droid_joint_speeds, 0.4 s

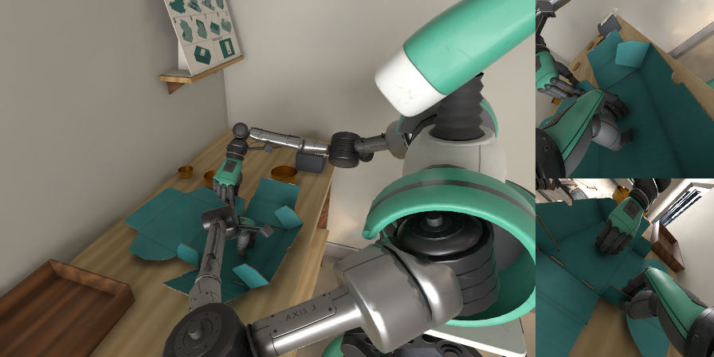R joints 62 23 -38 65 79 -88 -73, 583 -119 55, 4 1 -100, -10 100 1, 0, tips 15 41 124, 20 55 126, 4 54 125, -13 49 121, -27 51 109. L joints 75 43 -86 103 85 -47 -25, 456 19 16, 1 -1 -100, -18 98 -1, 28, tips 15 -29 122, 21 -72 124, 4 -72 125, -12 -76 122, -28 -78 110. Torso joints 217. Base. Camera 126 541 628, 38 -76 -52, -90 -44 -1

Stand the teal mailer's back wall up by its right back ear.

[-0.32, 0.35, 0.02, 0.81, -0.01, 0.24, 0.22, 1.00, 0.000, 0.000, 0.000, -0.001, -0.003, -0.001, 0.000, 0.000, 0.000, 0.000, 0.000, 0.000, 0.000, 0.000, 0.000, 0.00, 0.00, 0.00, 0.00, 0.00, 0.00, -0.01, 0.58, 0.000, 0.000, 0.000, 0.000, 0.000, 0.000, 0.000, 0.000, 0.000, 0.000, 0.000, 0.000, 0.000, 0.000, 0.000, 0.001, 0.000, 0.000, 0.000]
